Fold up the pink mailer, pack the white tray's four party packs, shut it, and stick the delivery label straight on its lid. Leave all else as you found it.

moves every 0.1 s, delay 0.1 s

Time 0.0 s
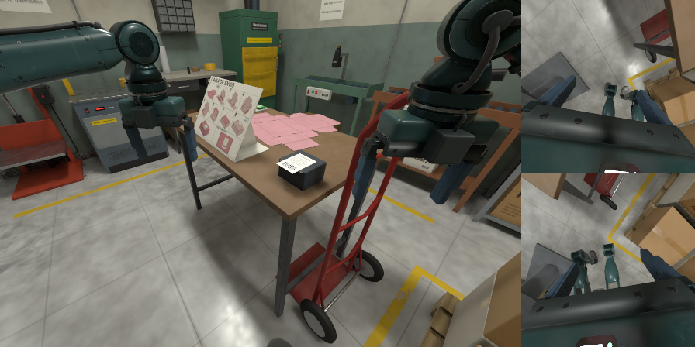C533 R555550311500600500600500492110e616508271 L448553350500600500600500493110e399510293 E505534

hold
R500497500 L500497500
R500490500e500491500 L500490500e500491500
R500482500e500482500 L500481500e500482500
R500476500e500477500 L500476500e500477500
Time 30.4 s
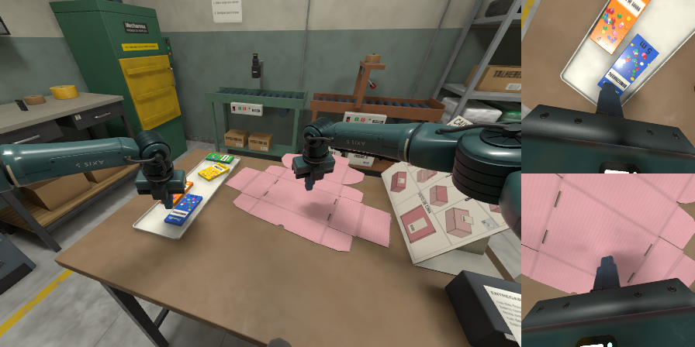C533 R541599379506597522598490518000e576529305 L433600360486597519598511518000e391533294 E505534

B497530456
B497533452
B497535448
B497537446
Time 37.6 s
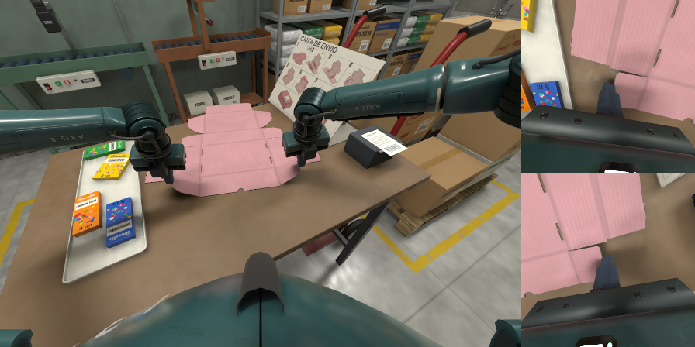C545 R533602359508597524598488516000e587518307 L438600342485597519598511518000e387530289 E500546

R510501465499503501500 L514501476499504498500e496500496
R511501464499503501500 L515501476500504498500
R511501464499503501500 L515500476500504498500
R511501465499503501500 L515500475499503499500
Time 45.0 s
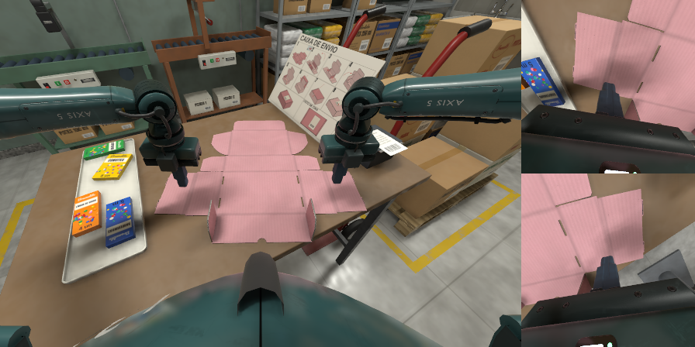C545 R550595340505600499600495503000e604519297 L451594338495600499600505504000e393528295 E500546

R506514554501499498500 L490514554501500503500
R505513553501499497500 L491513552500501503500
R504511543 L493511543
R502508531 L495509531501500502500
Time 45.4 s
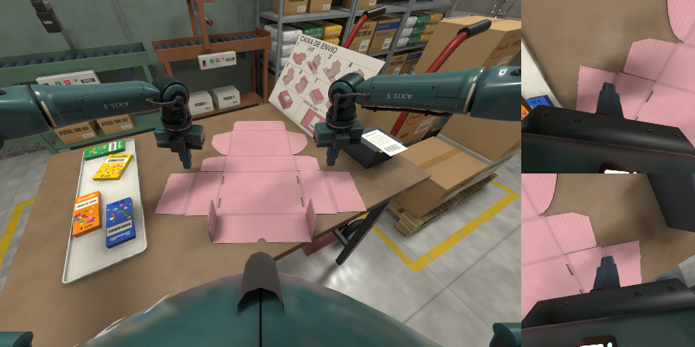C545 R554601365510600499599490504000e589526308 L446600362491600498600509503000e407533305 E500546

R501504517501500499500 L498505516
L501502506
L501500501
hold
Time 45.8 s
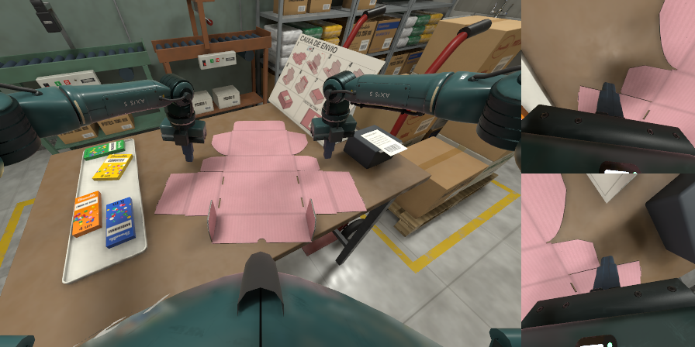C545 R554603371511599499599489504000e585528310 L445602368490599499599510503000e410534306 E500546

R500502500 L501502501
R500511501501501500500 L504511503
R501520501 L506520505500501500500
R500522501500501500500 L506521504
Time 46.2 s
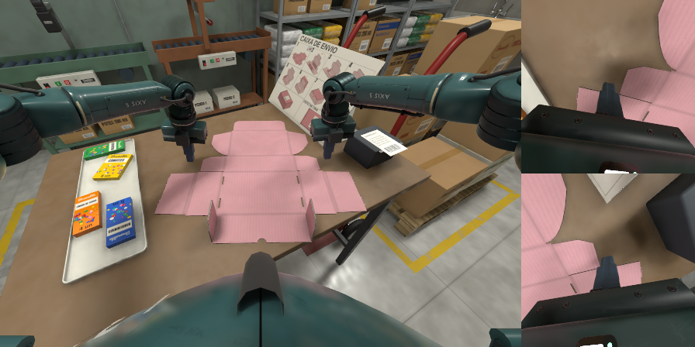C545 R554605371511599501599489503000e585530310 L446605369490599500599510503000e412536307 E500546

R497517500 L505517502
R494509499 L506509500
R492503500 L507503500
R491500501 L510502500
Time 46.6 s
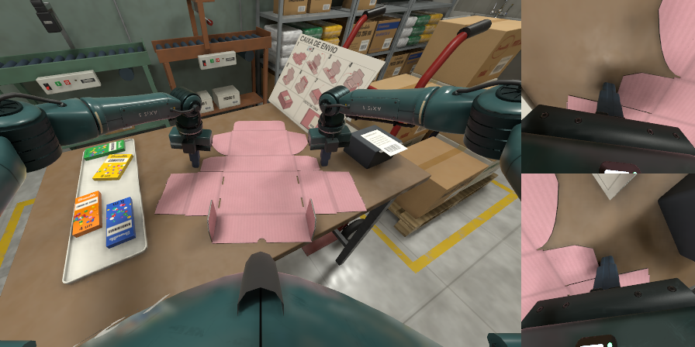C545 R553611371511599500599489502000e583533311 L448610370489599500599511503000e415538308 E500546

R492500500 L511501500
R495499500 L509500500
R496496500 L507498500
R495492500 L506494500
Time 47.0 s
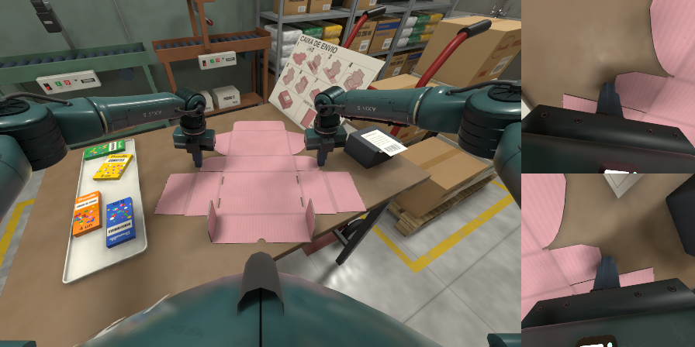C545 R551611371511599500599489502000e582533311 L450610370488599500599512503000e416538309 E500546

R495489499 L506489500
R493487499 L507486500
R491486499 L509485500
R490486500 L511485500
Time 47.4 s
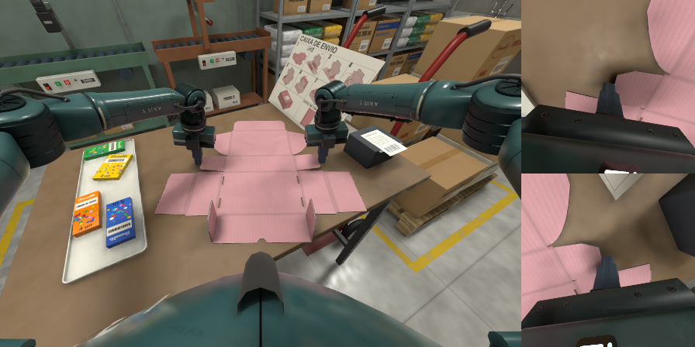C545 R551607371512599500599488502000e582530311 L451606370488599500599512503000e416536309 E500546

R489486500 L511486500
R489488499500499503500 L511488500500501497500
R491492499500499505500 L509492500500501495500
R503499500500500507500 L497498499500500493500
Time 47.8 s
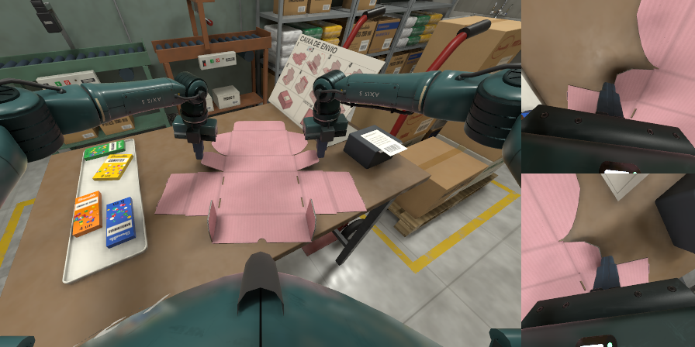C545 R548601371510599501599490502000e582528311 L453600370490599500599510503000e416534309 E500546

R516507501499500509500 L485506499500500491500
R519516501499500511500 L482516499500500489500
R512522500500500512500 L489522500501500488500
R502521500500500512500 L498521500501500488500
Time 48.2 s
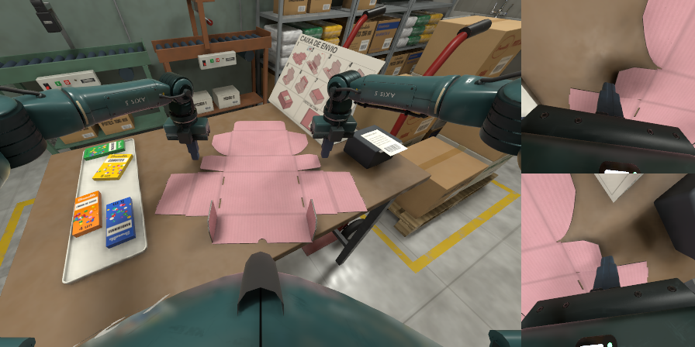C545 R553605371497600500600503502000e590533308 L449604370503600500600497502000e408538305 E500546

R495515500500500511500e506511498 L504515500500500489500
R491507500500500508500 L509507500500500492500e499504500
R490500500500500504500 L511501500500500496500
R491495500500500502500 L509494501
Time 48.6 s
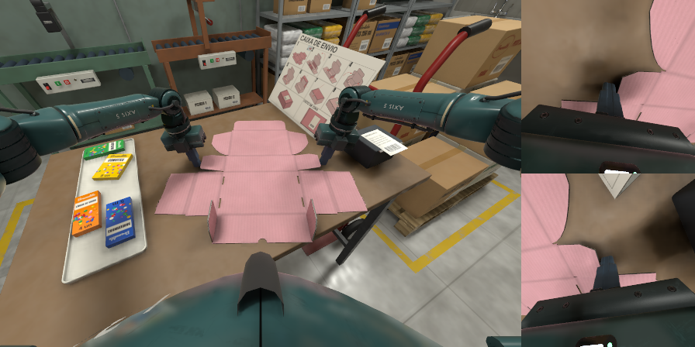C545 R551610371484599499599516502000e592535307 L451609370517599500599483502000e407541304 E500546

R492491499 L506491500
R491488499500499499500 L508488500500500501500
R491487500500499496500 L510487500500500503500
R490489500500500495500 L511488500500500505500
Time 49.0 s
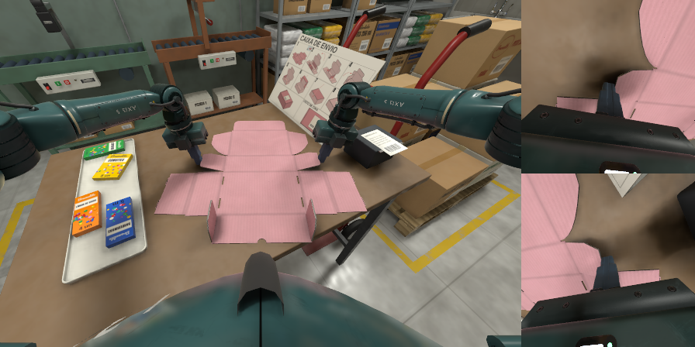C545 R549606371485599500599515502000e591533308 L452605370515599501599485503000e408538305 E500546

R489491499500500494500 L511490500500500506500
R486491499500500493500 L514491500500501506500
R482492499500499493500 L518492500500501506500
R479493499500499495500 L521493500500500506500
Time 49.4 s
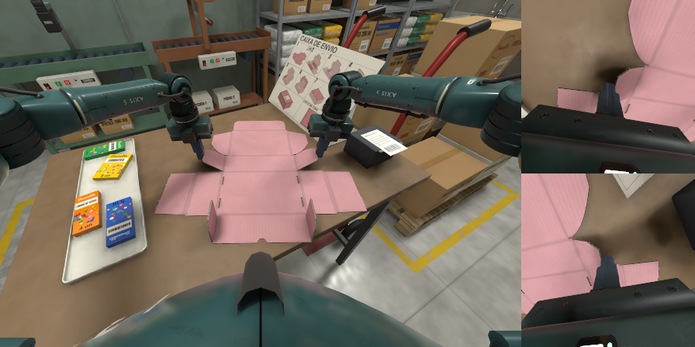C545 R547601372494600500600506502000e587530309 L455600370507600500600493503000e411535307 E500546

R477496498500500496500 L523496500499500505500
R478496499 L522496501
R479495499500500499500 L520495501
R487497500 L513497500
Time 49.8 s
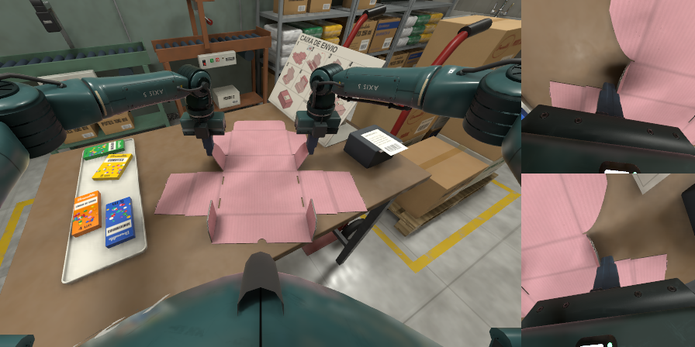C545 R537598371500600500600500502000e579527312 L465597370500600500600500503000e420533310 E500546

hold
hold
hold
R491500500500500502500 L509500500501500498500
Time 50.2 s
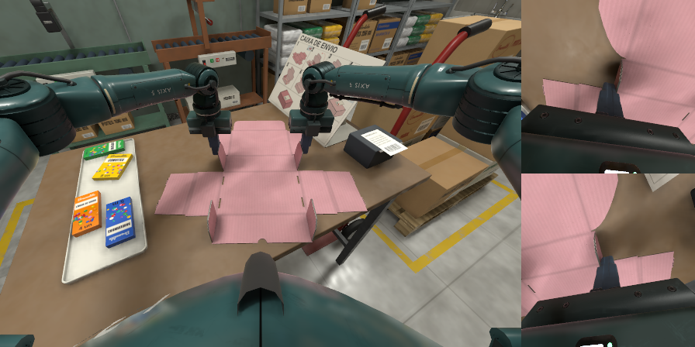C545 R535598371500600500600500502000e578527312 L467596370500600500600500503000e421533310 E500546

R482500499500500504500 L517500501501500496500
R479503499500500507500 L521503501500500493500
R481507500500500509500 L519507501500500491500
R483512500500500510500 L517512500500500491500
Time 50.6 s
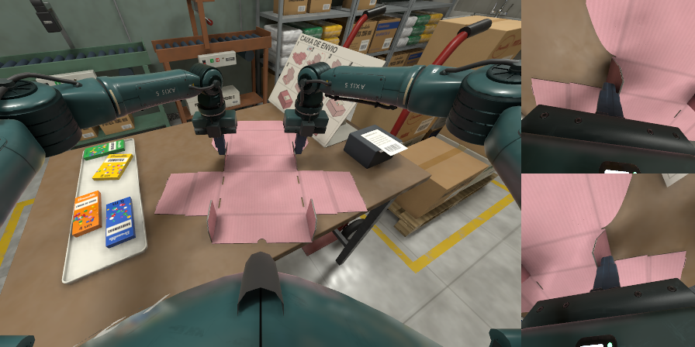C545 R528598371493600500600507502000e576529313 L473597370507600500600493503000e423535311 E500546

R486515500500500509500 L514515500500500491500
R489518500499500509500 L511518500500500490500
R491519500500500509500 L508519500500500491500
R494517500500500506500 L506517500500500494500
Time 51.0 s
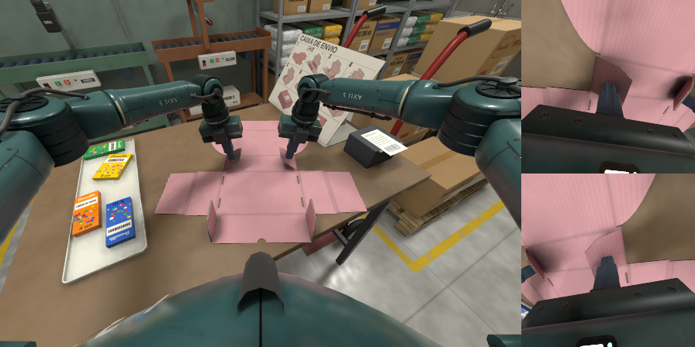C545 R523605371480598499598520502000e578536313 L479603370521598500598479503000e422541311 E500546

R496514500 L505514500
R497510500 L503511500
R498508500 L502508500
R499506500 L502508500
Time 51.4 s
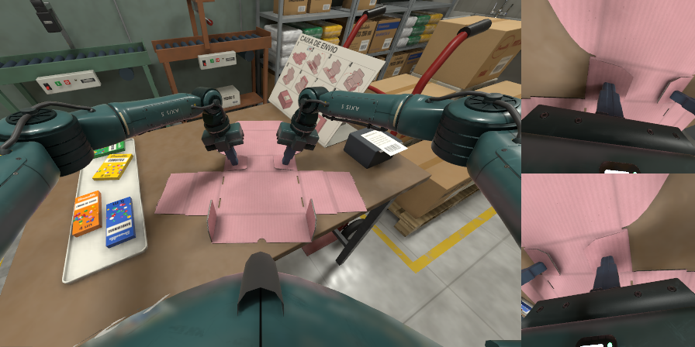C545 R521609371476597500597524502000e577538313 L480608371525597501597475503000e422543311 E500546

hold
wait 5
R499504500 L501506500
R501499500 L500501500
R503491500e503491500 L497493500500500501500
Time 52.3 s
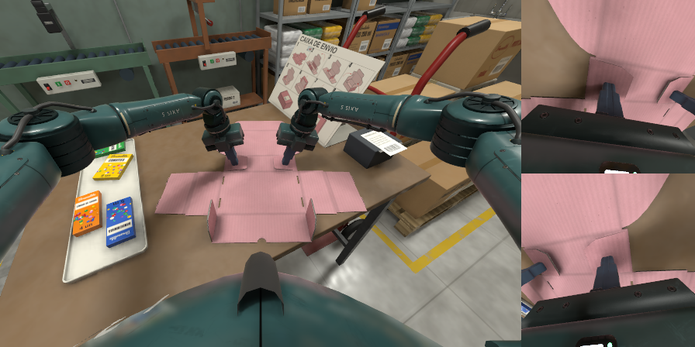C545 R521609371476597500597524502000e577538313 L480608371524597501597476503000e422543311 E500546

R508480500500500496500 L493482500500500504500
R512472500500500492500 L488473500500500508500
R518472500500500489500 L482471500500500511500
R523473500500500487500 L477472500500500513500
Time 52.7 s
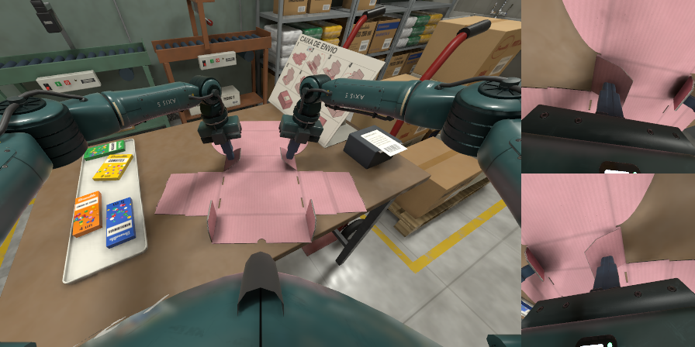C545 R526600371485599500599515502000e578531312 L476599370515599501599485503000e422537311 E500546

R525475501500500487500 L475474499500500512500
R526478499500500489500 L474478498499500510500
R536486493500500493500 L465487491499500507500
R547495485500500495500 L455495483500500505500
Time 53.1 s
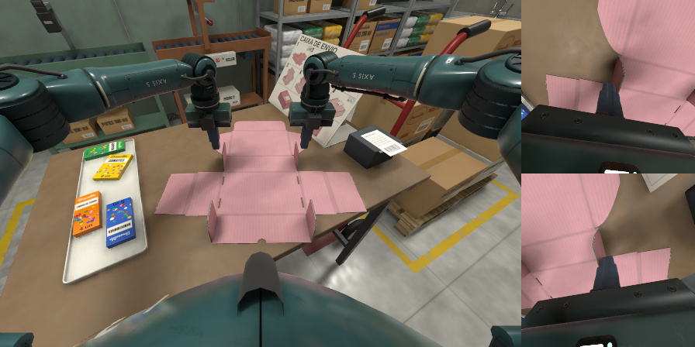C545 R538591370501600500600499502000e581524310 L464590369500600500600500503000e417530309 E500546

R550504477500500497500e544492480 L451503475500500504500
R547510473500500497500 L454510471500500503500e456497476
R545515471500500497500 L457515468499500503500
R544517470500500496500 L459517467499500503500
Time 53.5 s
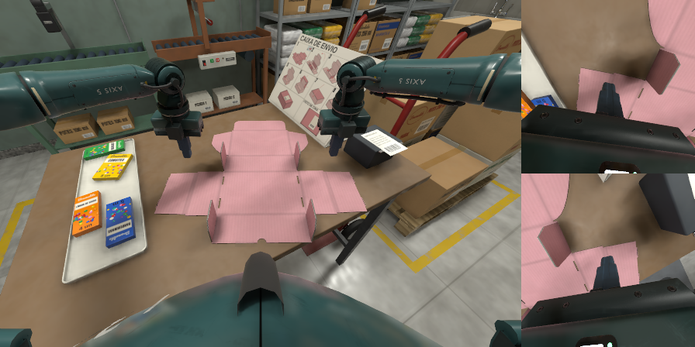C545 R558594359505600501600495502000e600521301 L444593357495600500600505503000e399528299 E500546

R543518469500500496500 L459518466499500503500
R541518469499500497500 L460518467499500503500
R534514475499500498500 L467515473
R525510482500500498500 L476511481500500502500
